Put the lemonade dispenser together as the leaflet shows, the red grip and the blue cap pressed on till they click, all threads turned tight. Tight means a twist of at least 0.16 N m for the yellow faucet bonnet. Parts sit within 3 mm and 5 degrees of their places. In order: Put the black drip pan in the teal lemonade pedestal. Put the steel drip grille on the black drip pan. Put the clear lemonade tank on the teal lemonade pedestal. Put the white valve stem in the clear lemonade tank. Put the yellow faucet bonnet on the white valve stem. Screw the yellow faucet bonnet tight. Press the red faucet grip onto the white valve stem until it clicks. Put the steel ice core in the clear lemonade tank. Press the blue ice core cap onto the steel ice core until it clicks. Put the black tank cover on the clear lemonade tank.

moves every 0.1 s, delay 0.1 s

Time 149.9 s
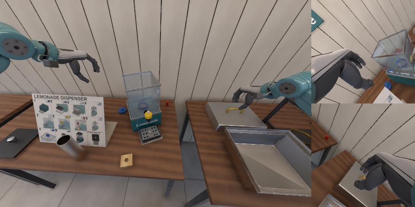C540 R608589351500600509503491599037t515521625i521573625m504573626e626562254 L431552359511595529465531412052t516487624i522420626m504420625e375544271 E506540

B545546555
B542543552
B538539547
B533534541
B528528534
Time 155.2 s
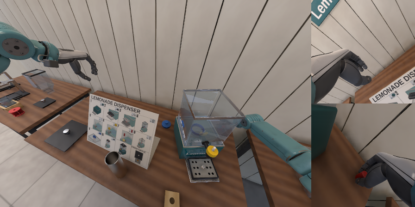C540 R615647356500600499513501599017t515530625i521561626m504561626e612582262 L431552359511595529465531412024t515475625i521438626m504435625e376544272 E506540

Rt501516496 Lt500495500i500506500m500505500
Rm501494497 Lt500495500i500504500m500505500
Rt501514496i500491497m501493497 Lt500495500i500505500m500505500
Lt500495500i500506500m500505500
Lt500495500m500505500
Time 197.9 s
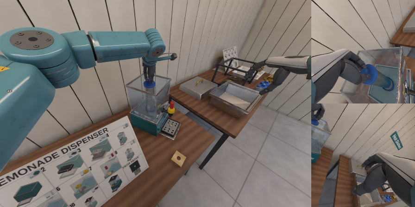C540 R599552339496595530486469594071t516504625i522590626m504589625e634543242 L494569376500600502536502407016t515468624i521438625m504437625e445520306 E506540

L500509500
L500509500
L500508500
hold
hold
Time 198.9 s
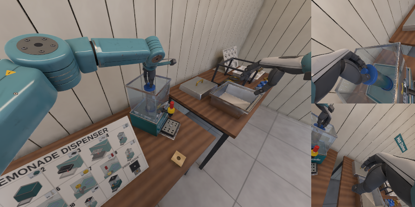C540 R591552337494596527478472594057t516510625i522582626m504582625e633543243 L494574376500600502536502407018t515469624i521437625m504436626e445523307 E506540

R446502486495487499500t499499500i500499500m500498500 L500498500t500502500i500498500m500498500
R445502485495486499500t499498500m500499500 L500496500t500502500i500497500m500497500
R446502484495487499500t500505499i499494499m500497499 L499489499t500507500i500493500m500494500
R446504484496489499500t500501500i500498500m500499500 L497480499500501500500t500507500m500494500
R447507482496492499500t500502500i500499500m500499500 L491474497501503500500
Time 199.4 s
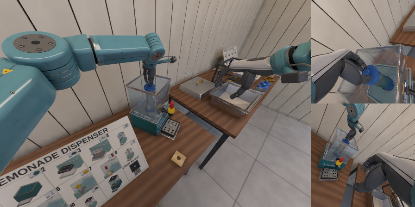C540 R563553329492598518456481588049t515514624i521577625m504578625e628543256 L494571376500600502536502407029t515474624i521431625m504431626e445522307 E506540

R448509480497494499500t500501500i500501500 L482473494502506501500
R448510479498495499500e482496525 L468479491504511501500e454484490
R448512479499496499500e479496526 L457485487505514501500e438487484
R448514481499496499500e475498529 L450490484506516501500
R448515484498495500500 L448492483506517501500
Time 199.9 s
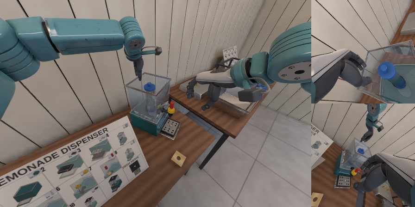C540 R535559318493599513447485584047t515515624i521577625m504578625e618541270 L479559372499600509519509402035t515478624i521428625m504428626e427514303 E506540

R448516487498494500500 L448493484506518501500
R448518489498494499500 L448492484506517501500
R448519490498494499500 L447493484507517500500e442517461
R450518490498494499500 L447493484506517499500e447520457
R458514492499495499500 L448493484506517499500e454523456
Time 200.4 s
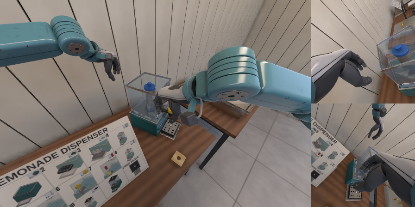C540 R508568312493599508439489578047t515515624i521577625m504578625e599542286 L452555364503598522487522403035t515478624i521428625m504428626e392519286 E506540

R469510494499496499500 L450493485506516499500e462524457
R484506497 L458494487505513499500
L469496491504510499500
L484498496
L495500499500502500500
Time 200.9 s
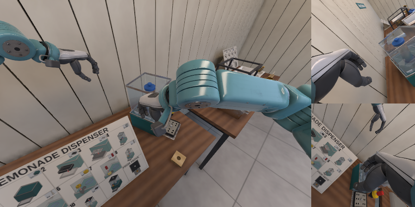C540 R497572310494600507435491576047t515515624i521577625m504578625e587543292 L430552358511595529466531411035t515478624i521428625m504428626e374531267 E506540

R500500500
L500500500
hold
B499501506
B497504516
B494508528
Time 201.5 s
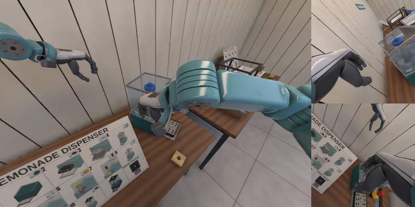C540 R497572310494600507435491576047t515515624i521577625m504578625e587543292 L430552358511595529465531412035t515478624i521428625m504428626e374531266 E506540

B491511539
B489513549
B487514558
B485516565
B484518570
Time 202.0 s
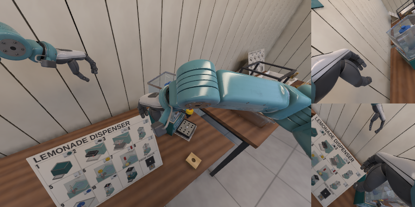C540 R497572310494600507435491576047t515515624i521577625m504578625e587543292 L430552358511595529465531411035t515478624i521428625m504428626e374531266 E506540

B483519574
B482519577
B482519578
B483519577
B484518574
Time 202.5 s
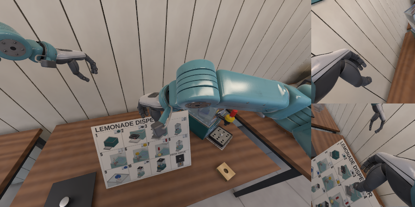C540 R497572310494600507435491576047t515515624i521577625m504578625e587543292 L430552358512595529465531412035t515478624i521428625m504428626e374531266 E506540

B485517569
B486516562
B487514554
B490512545
B492509535
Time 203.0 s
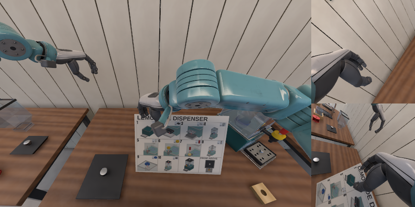C540 R497572310494600507435491576047t515515624i521577625m504578625e587543292 L430552358512595529465531412035t515478624i521428625m504428626e374531266 E506540

B495506525
B497503513
hold
hold
hold
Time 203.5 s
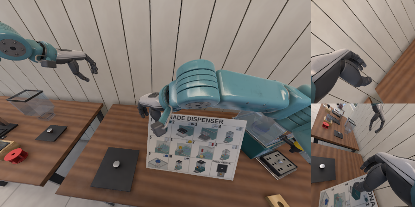C540 R497572310494600507435491576047t515515624i521577625m504578625e587543292 L430552358512595529465531412035t515478624i521428625m504428626e374531266 E506540

hold
hold
R491510498500499500500
R482522495499497499500
R473532493498496499500
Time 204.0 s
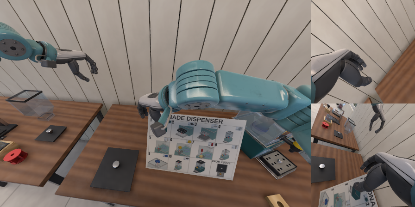C540 R495573309494600507435491575047t515515624i521577625m504578625e586544292 L430552358511595529465531411035t515478624i521428625m504428626e374531266 E506540

R468536492499495499500
R466539491499495499500
R465540491499495499500
R465540492499495499500
R465539492499495499500e468518499
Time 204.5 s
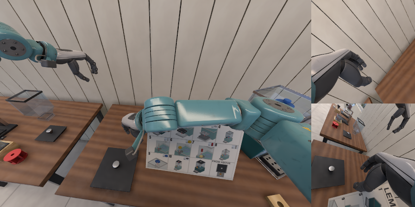C540 R479592305496600504428495570047t515515624i521577625m504578625e571555295 L430552358511595529465531411035t515478624i521428625m504428626e374531266 E506540

R466539491499495498500e468517497
R466539491499495499500e468518495
R466539491499495499500e468527491
R468538492499495499500e470533486
R475534493499496499500e476535483
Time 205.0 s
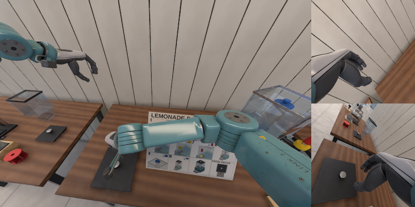C540 R461613301499600501422498563047t515515624i521577625m504578625e554566293 L430552358511595528465531411035t515478624i521428625m504428626e374531266 E506540

R483529496499497500500e484529484
R491525498e492525486
R495520499e496522488
R499512500e498514492
hold
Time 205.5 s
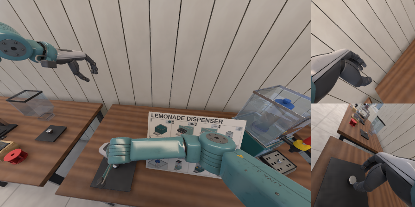C540 R452628298500600500419500559047t515515624i521577625m504578625e546581285 L430552358511595528465531411035t515478624i521428625m504428626e374531266 E506540

hold
R500500500
hold
hold
R500510499
R501520499
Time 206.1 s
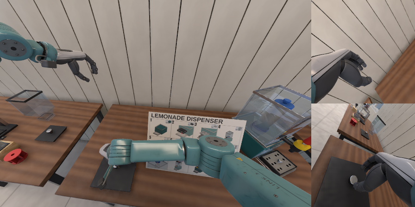C540 R452630299500600500419500559047t515515624i521577625m504578625e546582284 L430552358511595529465531411035t515478624i521428625m504428626e374531266 E506540

R501523500e500515491
R501521501e499518488
R500518500e499514490
R500515500e499508493
R500509500e499504497
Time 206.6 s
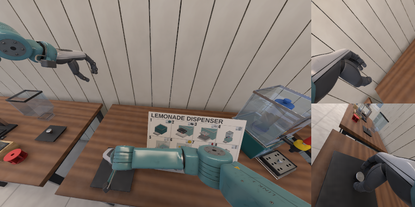C540 R453640298500600500419500559047t515515624i521577625m504578625e546589279 L430552358512595529465531411035t515478624i521428625m504428626e374531266 E506540

hold
hold
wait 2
Rt500503500i500498500m500497500
Rt500505500i500496500m500495500
Rt500505500i500496500m500495500
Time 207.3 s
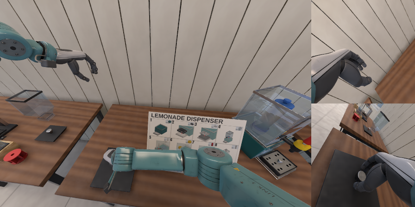C540 R453642298500600500419500559045t515517624i521577625m504576625e545589279 L430552358512595529465531411035t515478624i521428625m504428626e374531266 E506540

Rt500504500i500496500m500495500
Rt500504500i500496500m500495500
Rt500504500i500496500m500495500
Rt500504500i500496500m500495500
Rt500504500i500496500m500495500
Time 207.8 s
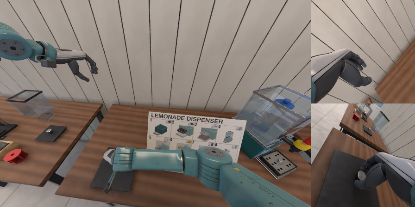C540 R453642298500600500419500559031t515523624i521570625m504568625e545589279 L430552358511595529465531411035t515478624i521428625m504428626e374531266 E506540

Rt500504500i500496500m500498500
Rt499500500i500496500m500501500
Rt500501500i500501500m500499500
Rt500510498i500496499m500495499
Rt501518495i500491497m501493498
Rt502520494i500488497m501493497
R500498500t501520494i499488497m501491497
R501487500
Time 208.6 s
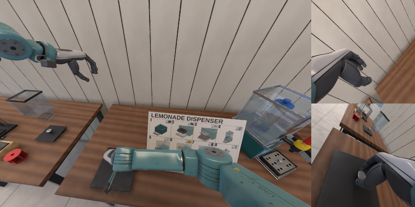C540 R453642298500600500419500559024t516527624i522566625m504566626e546590279 L430552358511595529465531411035t515478624i521428625m504428626e374531266 E506540

R501474500t501516496i499490498m500492498
R503463501t501518495i499489497m500492497
R505455501t501516495i499490497
R508449501t502519494i499489496e506472519
R510445501500501499500t502521494i500488496m500491497e507457525
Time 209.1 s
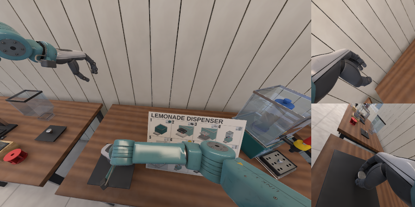C540 R454628299500600500419500559024t516527624i521566625m504566626e547585282 L430552358512595529465531411035t515478624i521428625m504428626e374531266 E506540

R511444502t502522493i500487496e508450525
R511444501500501500500e508445522
R511445501500501500500e509440518
R510444501e508435513
R510444502e509432507
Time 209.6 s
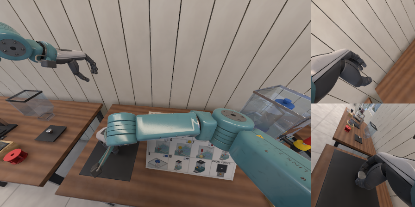C540 R460599299500600500420500561024t516527624i522565625m503566626e552559294 L430552358512595529465531411035t515478624i521428625m504428626e374531266 E506540

R511444502500501500500e511430501
R516446502500502500500e517442497
R522448502500502500500e519460495
R531454503500503500500e527474495
R540462504499504500500e535480494
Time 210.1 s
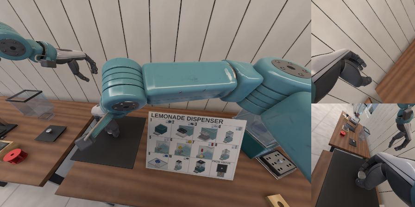C540 R467570300500600501422500562024t516527624i522565625m503566626e559528295 L430552357512595528465531411035t515478624i521428625m504428626e374531266 E506540

R548474505499504500500
R553483506500504499500
R555490506500504499500
R556493505500505499500
R556494505500505500500
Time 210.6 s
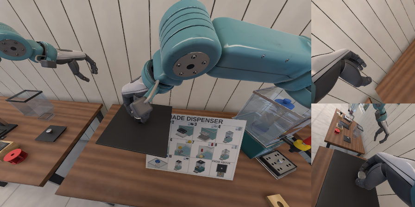C540 R492557302500600500426500568024t516527624i522565625m503566626e582524290 L430552358512595529465531411035t515478624i521428625m504428626e374531266 E506540

R556494505500505500500
R556494506500505499500e548504473
R556494505499505499500
R556493505499505499500
R556493505500505500500m501491496
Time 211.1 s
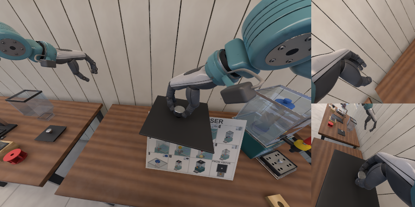C540 R522554304500600500433500574024t516527624i522565625m503566626e608527277 L430552357512595528465531411035t515478624i521428625m504428626e374531266 E506540

R556494505500505500500
R556494505500505499500
R556493505500505499500
R555493505500505499500e522506464
R555493507500505500500e518504465
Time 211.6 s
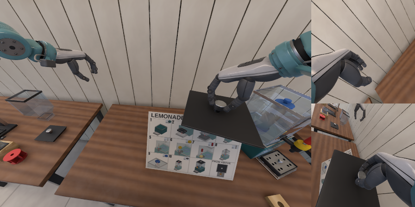C540 R552551307500600500440499580024t516527624i522565625m504566626e626533258 L430552357512595529465531412035t515478624i521428625m504428626e374531266 E506540

R555494508500506500500
R555495510500509500500
R555497513500511499500
R554497516500513499500
R553498517500514499500
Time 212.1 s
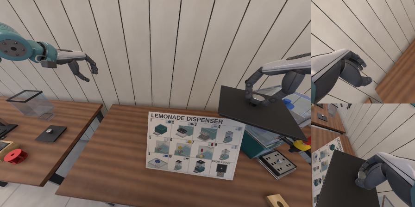C540 R581549312499600500452499587024t516527624i522565625m504566626e633536243 L430552358512595529465531411035t515478624i521428625m504428626e374531266 E506540

R552499519500516500500
R552500521500517500500
R552500523500518499500
R551500523500518499500
R550500523500518499500e498496508
